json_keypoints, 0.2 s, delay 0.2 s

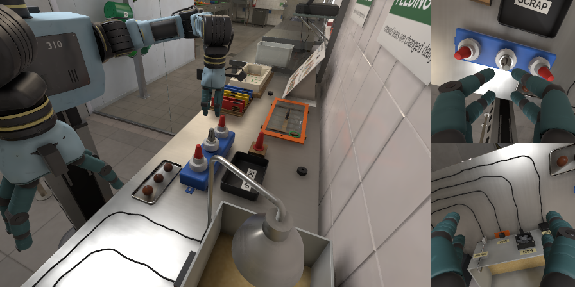R 507 -141 244, 0 0 -100, 0 100 0, 112, tips 19 -66 131, 19 66 131, -19 66 131, -19 -66 131. L 437 299 205, 0 0 -100, 49 -87 0, 22, tips 19 19 131, 19 -19 131, -19 -19 131, -19 19 131. Camera 797 -175 515, -47 65 -60, 79 61 5
{"right": {"points": [507.8, -140.4, 363.8, 507.5, -206.4, 243.9, 507.5, -74.7, 243.8], "thumb": [18.6, -65.9, 131.2], "index": [18.6, 65.7, 131.2], "middle": [-18.6, 65.7, 131.2], "ring": [-18.6, -65.7, 131.2]}, "left": {"points": [437.1, 299.3, 325.5, 446.9, 281.2, 205.4, 426.5, 317.5, 205.5], "thumb": [18.9, 18.8, 131.0], "index": [18.6, -19.1, 130.9], "middle": [-18.6, -18.8, 131.0], "ring": [-18.6, 19.0, 130.9]}}

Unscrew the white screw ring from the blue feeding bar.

{"right": {"points": [508.0, -140.3, 363.8, 507.6, -206.2, 243.8, 507.8, -74.5, 243.8]}, "left": {"points": [438.0, 298.8, 313.1, 435.8, 259.9, 193.0, 438.9, 338.1, 193.2], "thumb": [18.9, 37.6, 130.9], "index": [18.6, -37.0, 130.9], "middle": [-18.6, -36.9, 131.0], "ring": [-18.6, 36.9, 130.9]}}
